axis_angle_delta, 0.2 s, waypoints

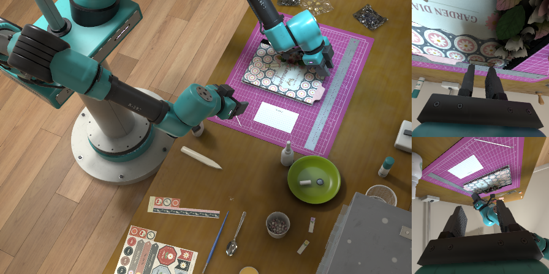R 726 15 202, 12 66 -74, -98 17 0, 59. L 851 347 46, 46 7 -89, -16 99 -1, 24. Camera 1174 -530 1349, -35 32 -88, 81 58 -11

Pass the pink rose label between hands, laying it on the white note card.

right position: 0.0 0.0 0.0
left position: 0.0 0.0 -0.5; rotation: 0.77 0.63 0.03 0.1; gripper: 2.1
